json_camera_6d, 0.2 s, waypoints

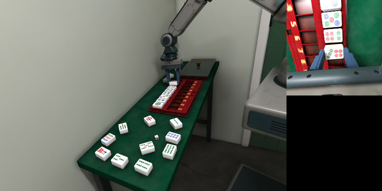R 172 -82 953, 16 94 31, -86 -2 51, 45. Camera 421, -14 -89 -44
{"arm": {"position": [0.172, -0.082, 0.953], "rotation": [-0.483, 0.346, -0.804, -0.860, -0.017, 0.509], "gripper": 0.045}}

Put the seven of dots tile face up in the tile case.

{"arm": {"position": [0.172, -0.079, 0.956], "rotation": [-0.482, 0.350, -0.803, -0.861, -0.021, 0.508], "gripper": 0.036}}
